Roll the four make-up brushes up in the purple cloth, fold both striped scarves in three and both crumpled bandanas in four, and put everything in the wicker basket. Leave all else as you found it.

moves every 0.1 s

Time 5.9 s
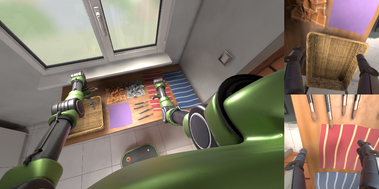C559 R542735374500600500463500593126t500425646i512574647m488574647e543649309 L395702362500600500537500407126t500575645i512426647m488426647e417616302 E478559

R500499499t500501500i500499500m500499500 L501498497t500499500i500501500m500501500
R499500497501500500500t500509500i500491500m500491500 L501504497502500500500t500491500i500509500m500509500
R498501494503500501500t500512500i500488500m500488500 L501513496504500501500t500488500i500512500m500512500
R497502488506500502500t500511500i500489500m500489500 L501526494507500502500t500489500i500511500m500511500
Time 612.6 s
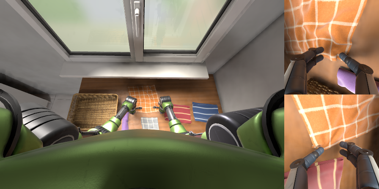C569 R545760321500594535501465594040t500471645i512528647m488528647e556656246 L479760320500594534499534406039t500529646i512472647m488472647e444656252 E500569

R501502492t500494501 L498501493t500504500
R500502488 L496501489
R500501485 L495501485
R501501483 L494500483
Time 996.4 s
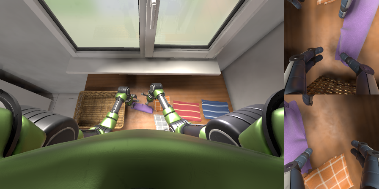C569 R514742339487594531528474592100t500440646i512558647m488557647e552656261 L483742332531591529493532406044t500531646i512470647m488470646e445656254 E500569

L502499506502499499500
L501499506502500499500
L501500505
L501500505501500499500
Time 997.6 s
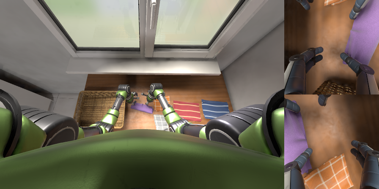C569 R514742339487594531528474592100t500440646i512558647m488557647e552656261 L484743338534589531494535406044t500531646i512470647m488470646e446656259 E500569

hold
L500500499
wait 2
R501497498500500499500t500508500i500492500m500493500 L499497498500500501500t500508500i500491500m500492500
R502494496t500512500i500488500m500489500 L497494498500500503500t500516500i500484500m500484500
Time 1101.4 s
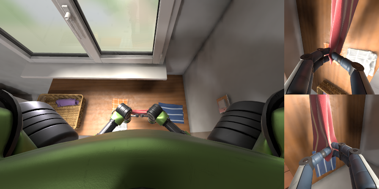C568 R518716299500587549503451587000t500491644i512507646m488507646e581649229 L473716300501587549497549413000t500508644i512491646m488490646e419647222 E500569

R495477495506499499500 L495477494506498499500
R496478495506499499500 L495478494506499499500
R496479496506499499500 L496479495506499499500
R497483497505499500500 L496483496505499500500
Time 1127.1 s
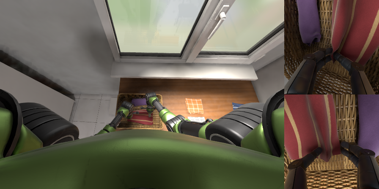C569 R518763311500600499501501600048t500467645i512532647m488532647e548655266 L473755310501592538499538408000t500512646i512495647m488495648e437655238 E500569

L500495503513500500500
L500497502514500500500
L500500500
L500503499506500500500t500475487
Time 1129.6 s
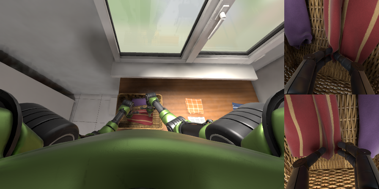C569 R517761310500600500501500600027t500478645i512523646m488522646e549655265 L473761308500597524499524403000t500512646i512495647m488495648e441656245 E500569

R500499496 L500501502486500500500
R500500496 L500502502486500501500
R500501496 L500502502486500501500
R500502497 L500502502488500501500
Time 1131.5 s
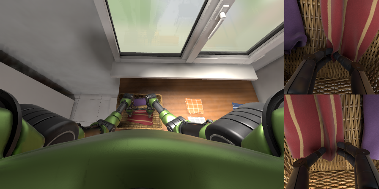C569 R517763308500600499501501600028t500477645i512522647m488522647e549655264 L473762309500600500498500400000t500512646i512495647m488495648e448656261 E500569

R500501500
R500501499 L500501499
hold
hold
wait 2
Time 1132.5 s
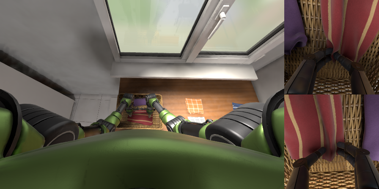C569 R517764308500600500501501600028t500477645i512522647m488522647e549655265 L473762309500600500498500400000t500512646i512495647m488495648e448656261 E500569

R500502499
R500502499
hold
L499500499
Rt500499500i500501500
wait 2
Rt500491500i500510500m500509500 Lt500478489i500515492m500518491
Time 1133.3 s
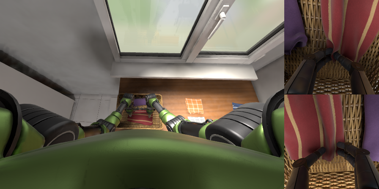C569 R517764309500600500501500600028t500477645i512521646m488521646e548655266 L473762309500600500498500400000t500512646i512495647m488495648e448656262 E500569

R500501499t500484500i500517500m500517500 Lt500494495i500499497m500501496
R501501500t500483499i500518499m500519500 Lt500515499i500480500m500480499
Rt500486499i500515499m500516500 Lt500523500i500473500m500477499
R501501501t500495500m500511500 L500500500t500525501i500473501m500473500
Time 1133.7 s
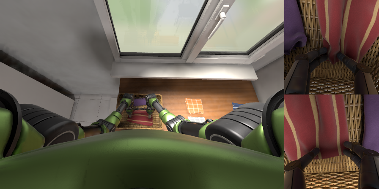C569 R517764309500600500501500600063t500459645i512540646m488538646e549655266 L473763309500600500498500400033t500527646i512476647m488478647e448656262 E500569

R500501501t500503500i500498500m500500501 L500500500t500514500i500484500m500483500
R500501501t500514499i500488500m500489500 Lt500505500i500494500m500491500
Rt500522496i500481498m500482498 L500500500
R501501500500500500500t500522495i500481497m500481497
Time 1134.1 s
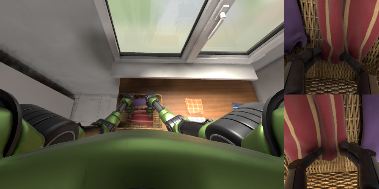C569 R517765309500600500501500600036t500475643i512528645m488528645e548655266 L473763309500600500498500400053t500536646i512466647m488466647e448656262 E500569

R501501500t500493502i500504501m500504501 L500500500t500499500
R500500501m500512503 L499501500
R500500501m500514503
R500502501t500492501i500506501m500511502 L500502500
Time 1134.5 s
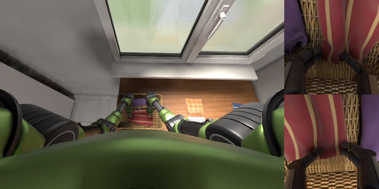C569 R517764310500600500501500600048t500467645i512533646m488531646e548655267 L473763309500600500498500400052t500535646i512466647m488466647e448656262 E500569

Rm500509501 L500502500
R501501501t500496500m500510501 L500502500
R501501501500501500500t500496500m500511501 L500502500
R501501502i500502501
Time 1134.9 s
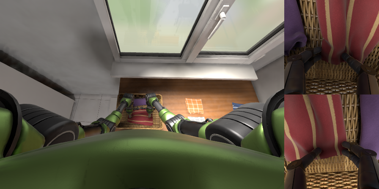C569 R517764311500600500502500600053t500464645i512534646m488534646e548655267 L472764310500600500498500400052t500535646i512466647m488466647e449656263 E500569

Rt500496501i500502501m500510502 L500501500
R500501501 L500501500
Ri500502500
Rm500507501
Ri500500499
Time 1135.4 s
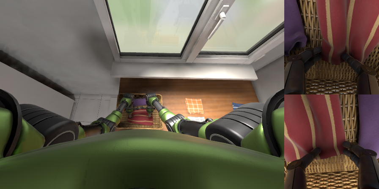C568 R517764311500600500502500600057t500463646i512536647m488537647e548655268 L472764310500600499498499400053t500535646i512466647m488466647e449656264 E500569

Rt500498500i500499500m500506501
Ri500499500
Rm500505501 L500500499501500500500t500503500i500497500m500497500
Rt500499500 L500499499502500500500t500505500i500496500m500496500
Rm500505500 L500496499503500500500t500505500
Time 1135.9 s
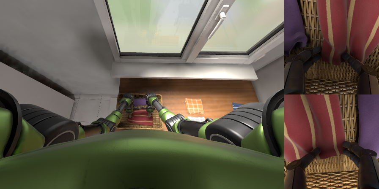C569 R517764311500600500502500600056t500463646i512535647m488536647e548655268 L472764310500600500499500400058t500538645i512463647m488463647e449656263 E500569

L500493500505500500500t500504500
Rm500505500 L500489500506500500500t500502500
Rm500504501 L500488501508500500500t500499500
Rt500499500 L500487502509500500500
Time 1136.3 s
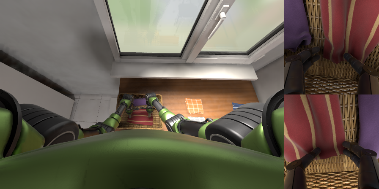C569 R517764311500600500502500600056t500463646i512535647m488537646e548655268 L472761310500600507499507400061t500540645i512462647m488462647e446656257 E500569

Rt500499500m500503501 L500487504510500500500
Rt500500499 L500488504510500500500
Rt500500499 L500488506511500500500
Rt500500501m500503501 L500488508512500499500
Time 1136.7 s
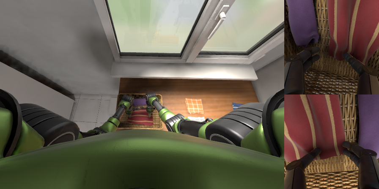C569 R517764311500600500502500600055t500464645i512535647m488536647e548655268 L472757313500598520499520402060t500539646i512462647m488462647e444656250 E500569

Rt500500501m500502501 L500489509513500499500
L500491510513500500500
L501494511513500500500
L500497511513500500500
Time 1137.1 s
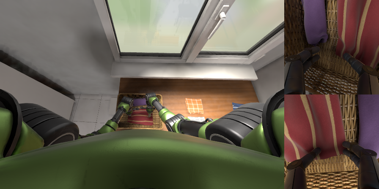C568 R517764311500600500502500600055t500464646i512535647m488536647e548655268 L473754316500595533499533405060t500539646i512462647m488462647e441656245 E500569

Rm500501500 L500501512512500500500
L500505512511500500500
L501508509510500500500
L500510505509500500500
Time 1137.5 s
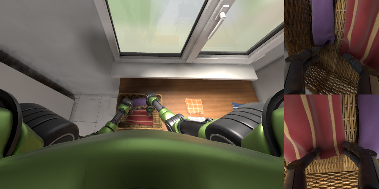C569 R517764311500600500502500600055t500464646i512535647m488536647e548655268 L473755321500589546499546411060t500539646i512462647m488462647e440656243 E500569

L500511502506500500500
Rm500500501 L500511501504500500500
L500510500
L500509499
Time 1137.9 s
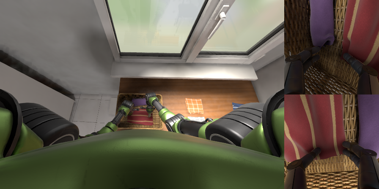C569 R517764311500600500502500600055t500464646i512535647m488536647e548655268 L472759322500587550499550413060t500539645i512462647m488462647e440656244 E500569

Rt500501499
hold
L500502500
Lt500503501
Rt500499501 Lt500504501
Rm500499500 L500502500501500500500
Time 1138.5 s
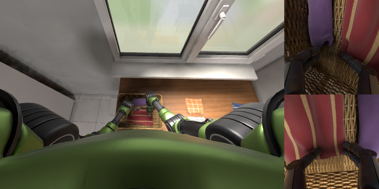C568 R517764312500600501502499600054t500464645i512535647m488536647e548655268 L472760322500587550499550413058t500537645i512462647m488462647e440656244 E500569

Lt500505501
L500502500
hold
Rm500499500 L500502501t500506501
L500502502
Rt500499500 L500502504
L500502506t500506501
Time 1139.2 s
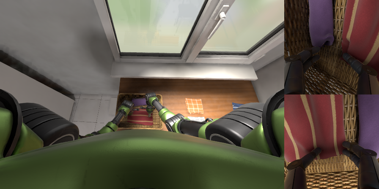C568 R517764312500600501502499600054t500464646i512535647m488535647e548655268 L472760322500587550499550413059t500538646i512462647m488462647e440656245 E500569

L500503508
L500503509t500506500
L499503509t500506500
L499503509
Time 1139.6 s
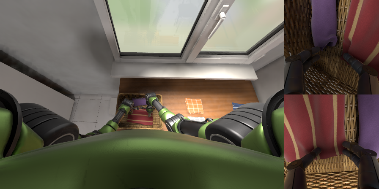C568 R517764312500600501502499600054t500464645i512535647m488535647e547655269 L473759325500587550499550413060t500539645i512462647m488462647e441656247 E500569

L499503509
Rm500499500 L499503509
L499503509
Rt500498500 L500503509
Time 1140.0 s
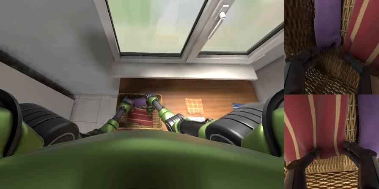C568 R517764312500600501502499600054t500464645i512535647m488535647e547655269 L472759328500587549499549413061t500540645i512462647m488462647e443656249 E500569

Rm500499500 L500503507t500504501
L500503506
Rm500499500 L499503504t500503501
Rt500499500
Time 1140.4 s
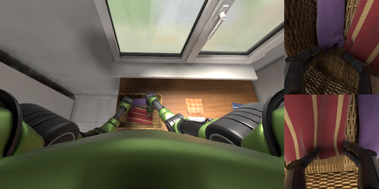C568 R517764312500600500502500600055t500464645i512535647m488535646e547655269 L473759329500587549499549413061t500540645i512462647m488462647e443656250 E500569

hold
hold
R501500499 L500500501501500500500t500500501i500503500m500503500
R501499499 L500497501500500500500t500490501i500511500m500511500
R500497499501499500500 L500493500499500500500t500488500i500512500m500512500
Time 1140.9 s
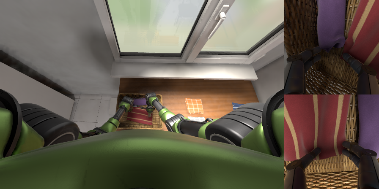C569 R517764311500600500502500600054t500463645i512535647m488534646e548655268 L472759330500587549499549413055t500537646i512465647m488465647e443656250 E500569

R500495499 L500488499498500500500t500492500i500506500m500502500
R500493499t500501500 L500487497497500500500t500493498i500506499m500506499
R500492498t500501500m500501500 L500489496496500500500t500497500i500503500m500504500
R500492499502500500500 L500493495494500500500t500492498i500506499m500507499
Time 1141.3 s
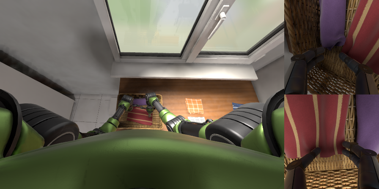C569 R517762311500600501501499600054t500463645i512535647m488534646e549655266 L472756329501589546499546411036t500527645i512474646m488473647e443656249 E500569

R500492499 L500495493492500500500t500499500i500501500m500502500
R500492500502500500500 L500497490491500500500
R501492500502500500500 L499497486490500500500m500499500
R501492499502500500500 L499498484490500500500
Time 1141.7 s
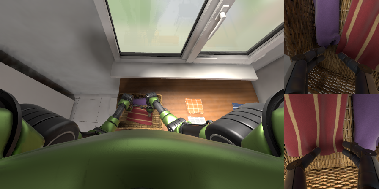C569 R518759311500600504501496600054t500464645i512535647m488535646e550656262 L472754325501593536499536407033t500526645i512475646m488475647e444656250 E500569

R500492500502500500500 L499498483490500500500
R500491499502500500500 L499499483490500500500
R501491499502500500500 L499499485489500500500
R501489500503500500500 L499501487488500500500
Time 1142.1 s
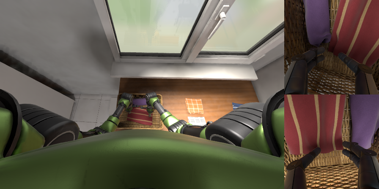C569 R518757311500600506501494600054t500464645i512535647m488535646e552656260 L472754320501597526499526403033t500526645i512475646m488475646e444656251 E500569

R501489501504500500500 L499503490487500500500
R501488501504500500500 L500506492486500501500
R501488501504500500500 L500508495486500501500
R501489501 L500508496489500500500
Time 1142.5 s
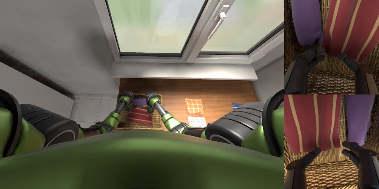C569 R518752312500599511501489599054t500464645i512535647m488535646e554656256 L472756317500600508499508400033t500526645i512475646m488475646e446656258 E500569

R501492500502500500500 L499506497492500500500
R501495500 L499504497495500500500
hold
hold
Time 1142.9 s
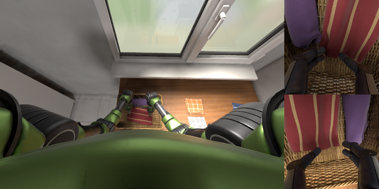C569 R518751312500599512501488599054t500464645i512535647m488535646e554656254 L471758316500600503499503400033t500526645i512475646m488475646e448656263 E500569

hold
hold
L500499498t500509500i500491500m500491500
L500499497t500518500i500482500m500483500
L500499495t500524500i500476500m500476500
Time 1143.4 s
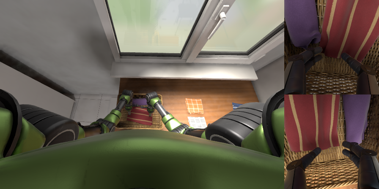C569 R518751312500599512501488599054t500464645i512535647m488535646e554656254 L471758316500600503499503400056t500538645i512464647m488464647e448656262 E500569

L499498493t500523500i500476500m500476500
L499498492
L499498492499500500500t500508500
L499499493
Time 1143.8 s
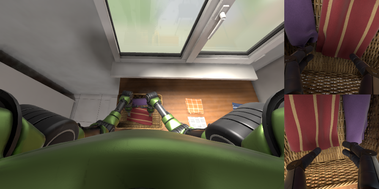C569 R518751312500599512501488599054t500464645i512535647m488535646e554656254 L471757313500600502499502400094t500556645i512445647m488445647e447656260 E500569

L499499493
L499500494
L499500494
L499500495
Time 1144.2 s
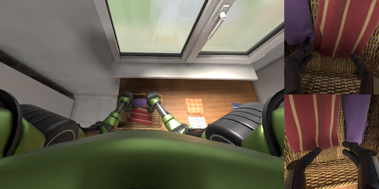C569 R518751312500599512501488599054t500464645i512535647m488535646e554656254 L471757312500600502499502400095t500557645i512444647m488444647e447656259 E500569

L499501495
L499503495
L500505496499500500500
L500506496
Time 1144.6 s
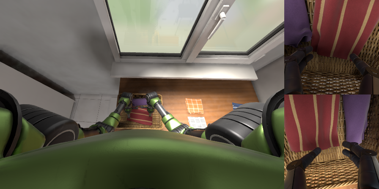C569 R518751312500599512501488599054t500464645i512535647m488535646e554656254 L470758310500600501499501400095t500557645i512444647m488444647e446656258 E500569

L500506498
L500506498
L500506499
L500506499
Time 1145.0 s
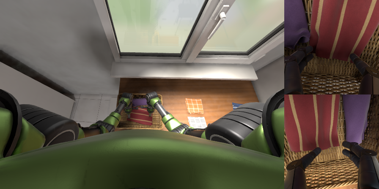C569 R518751312500599512501488599054t500464645i512535647m488535646e554656254 L470761310500600501499501400096t500557645i512444647m488444647e447656260 E500569

L500506499
L500506499
L500506499
L500505500
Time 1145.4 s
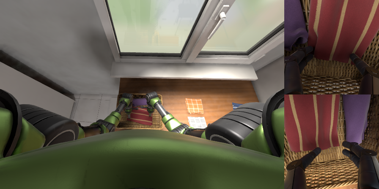C569 R518751312500599512501488599054t500464645i512535647m488535646e554656254 L470763310500600501499501400096t500557645i512444647m488444647e448656261 E500569

hold
hold
L500500499
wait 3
L500500499
hold
L500501499
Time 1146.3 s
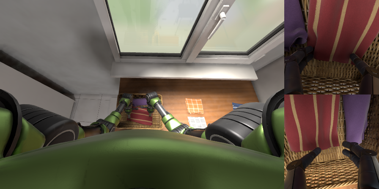C569 R518751312500599512501488599054t500464645i512535647m488535646e554656254 L470764310500600501499501400096t500557645i512444647m488444647e448656262 E500569

hold
L500501499
hold
L500501499
L500501499
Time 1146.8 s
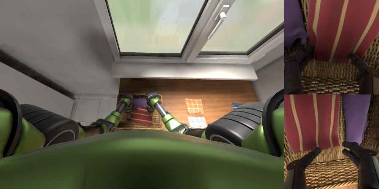C569 R518751312500599512501488599054t500464645i512535647m488535646e554656254 L470764310500600501499501400096t500557645i512444647m488444647e448656262 E500569

L500502499
hold
hold
hold
Lt500510500i500491500m500491500
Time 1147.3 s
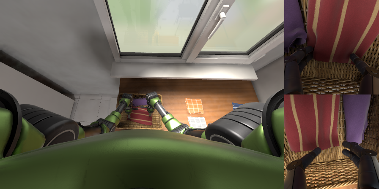C569 R518751312500599512501488599054t500464645i512535647m488535646e554656254 L470764310500600500499500400096t500557645i512444647m488444647e448656263 E500569

L500501497t500517499i500484499m500484499
R500499499 L500501496t500517499i500483499
L500501495t500512498i500491499m500494499
L500500495t500506499i500499500m500500501
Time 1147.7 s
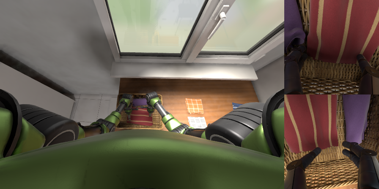C569 R518751312500599512501488599054t500464645i512535647m488535646e554656254 L470765309500600500499500400126t500576644i512427646m488430646e448656262 E500569

L499500495t500500501i500503501m500503501
L499500495t500489504i500508503m500508502
L500501495t500480506i500513504m500513503
L500502495500501500500t500472505i500518504m500518503
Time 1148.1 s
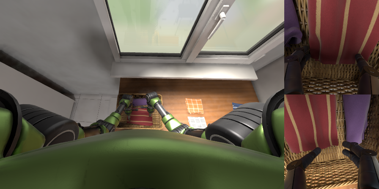C569 R518751312500599512501488599054t500464645i512535647m488535646e554656254 L470765307500600500499500400119t500571646i512434648m488436648e447656261 E500569

L500502496m500514503
Lt500485502i500509501m500508501
Lt500495500i500503500m500503500
Lt500501499i500499499m500499499
Lt500503498i500498498m500498498
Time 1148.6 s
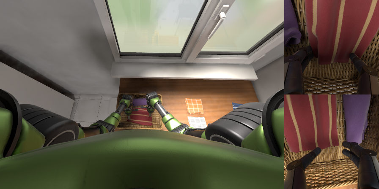C568 R518751313500599512501488599054t500464645i512535647m488535646e554656254 L470764307500600500498500400096t500556648i512443649m488445649e447656260 E500569

Lt500504498i500497498m500497498
hold
Lt500502499i500499499m500499499
Li500499499
L500501499t500497500i500502500m500503500
L500498499500499500500t500489501i500508501m500509501
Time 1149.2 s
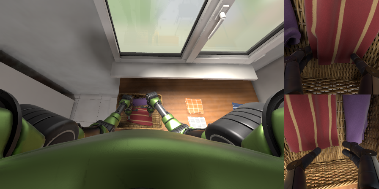C569 R518751312500599512501488599054t500464645i512535647m488535646e554656254 L470764307500600500498500400099t500559646i512442647m488443647e447656260 E500569

L500495500499499500500t500483501i500512501m500513501
L500491501498499500500t500487500m500510500
L500488501497500500500t500494499i500506499m500506499
L501489500496500500500t500497499i500505499m500505499
